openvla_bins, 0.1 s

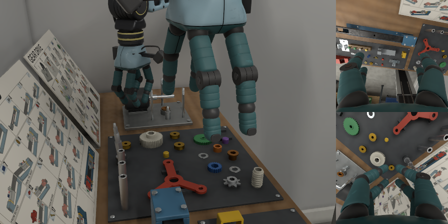R -82 -33 795, 2 92 39, -53 34 -78, 13, tips 19 -15 131, 19 15 131, -19 15 131, -19 -15 131. L 38 -13 361, 2 92 39, -31 -37 88, 112, tips 19 66 131, 19 -66 131, -19 -66 131, -19 66 131. Base. Camera 1286, -2 -92 -39

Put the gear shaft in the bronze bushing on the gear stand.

125 137 121 128 121 125 30 128 128 128 128 128 128 128 128 128 128 128 128 128 128 128 128 128 128 255 128 128 128 128 128 128 128 128 128 128 128 128 128 128 128
